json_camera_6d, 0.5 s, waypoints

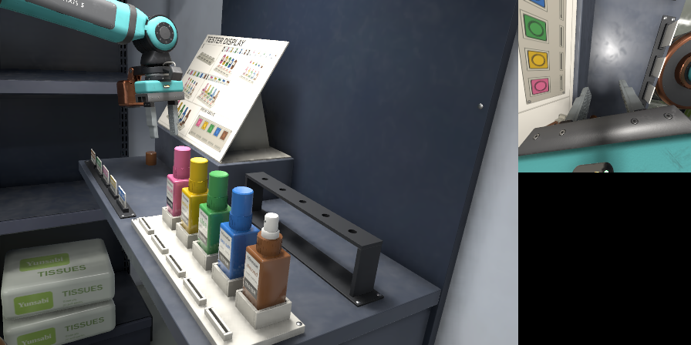R -230 -99 1000, 5 98 20, -60 19 -78, 52. Camera 1165, 9 -95 -31
{"arm": {"position": [-0.230, -0.099, 1.000], "rotation": [0.799, 0.079, -0.596, -0.599, 0.190, -0.778], "gripper": 0.052}}

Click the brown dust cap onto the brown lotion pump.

{"arm": {"position": [-0.291, -0.089, 1.134], "rotation": [0.992, -0.124, 0.000, 0.039, 0.312, -0.949], "gripper": 0.052}}
